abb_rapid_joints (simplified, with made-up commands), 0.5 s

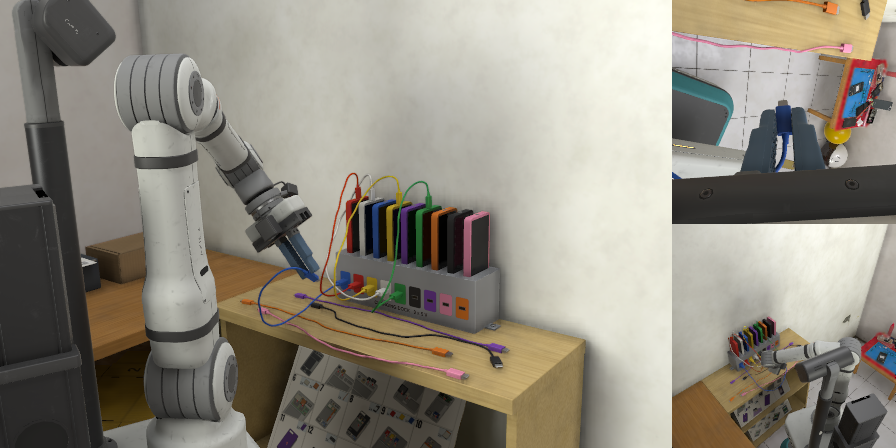R joints -54 -8 127 -35 77 30, 325 154 161, 34 -48 -81, 49 -64 59, 12. Torso joints 316. Camera -184 -921 532, 45 86 -24, 88 -47 -4
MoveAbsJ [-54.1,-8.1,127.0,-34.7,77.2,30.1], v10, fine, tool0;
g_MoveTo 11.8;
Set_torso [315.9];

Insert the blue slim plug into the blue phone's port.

MoveAbsJ [-61.7,2.3,107.5,-28.7,91.5,8.7], v300, fine, tool0;
g_MoveTo 0.0;
